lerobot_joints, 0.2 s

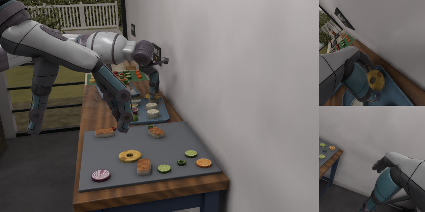R joints 115 73 -46 128 81 -98 50, 582 -329 312, 1 0 -100, 100 0 1, 119, tips 21 -14 152, 30 130 154, 6 130 155. L joints 135 67 -109 87 58 -90 100, 766 651 59, -1 1 -100, -18 -98 -1, 67, tips 21 -12 153, 34 -99 155, 9 -100 154. Torso joints 372. Camera 679 -805 496, 7 94 -33, 100 -9 -3
{"right_j1.pos": 115.1, "right_j2.pos": 73.0, "right_j3.pos": -46.3, "right_j4.pos": 127.9, "right_j5.pos": 81.1, "right_j6.pos": -97.6, "right_j7.pos": 49.6, "right_grip.pos": 100, "right_thumb_x.pos": 21.3, "right_thumb_y.pos": -13.6, "right_thumb_z.pos": 151.9, "right_index_x.pos": 29.9, "right_index_y.pos": 129.6, "right_index_z.pos": 153.6, "right_middle_x.pos": 5.8, "right_middle_y.pos": 130.3, "right_middle_z.pos": 154.5, "left_j1.pos": 134.8, "left_j2.pos": 67.3, "left_j3.pos": -109.5, "left_j4.pos": 86.7, "left_j5.pos": 58.1, "left_j6.pos": -89.5, "left_j7.pos": 100.1, "left_grip.pos": 57, "left_thumb_x.pos": 21.0, "left_thumb_y.pos": -11.8, "left_thumb_z.pos": 153.2, "left_index_x.pos": 34.0, "left_index_y.pos": -99.4, "left_index_z.pos": 155.0, "left_middle_x.pos": 9.2, "left_middle_y.pos": -99.5, "left_middle_z.pos": 154.3, "t1.pos": 371.8}

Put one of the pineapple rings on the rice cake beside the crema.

{"right_j1.pos": 115.1, "right_j2.pos": 73.0, "right_j3.pos": -46.3, "right_j4.pos": 127.9, "right_j5.pos": 81.2, "right_j6.pos": -97.6, "right_j7.pos": 49.6, "right_grip.pos": 100, "right_thumb_x.pos": 21.2, "right_thumb_y.pos": -13.5, "right_thumb_z.pos": 151.9, "right_index_x.pos": 30.0, "right_index_y.pos": 129.5, "right_index_z.pos": 153.6, "right_middle_x.pos": 5.7, "right_middle_y.pos": 130.2, "right_middle_z.pos": 154.5, "left_j1.pos": 134.6, "left_j2.pos": 67.3, "left_j3.pos": -109.4, "left_j4.pos": 86.7, "left_j5.pos": 58.1, "left_j6.pos": -89.4, "left_j7.pos": 100.2, "left_grip.pos": 58, "left_thumb_x.pos": 21.1, "left_thumb_y.pos": -10.8, "left_thumb_z.pos": 153.2, "left_index_x.pos": 33.9, "left_index_y.pos": -99.6, "left_index_z.pos": 155.0, "left_middle_x.pos": 9.2, "left_middle_y.pos": -100.4, "left_middle_z.pos": 154.2, "t1.pos": 371.7}
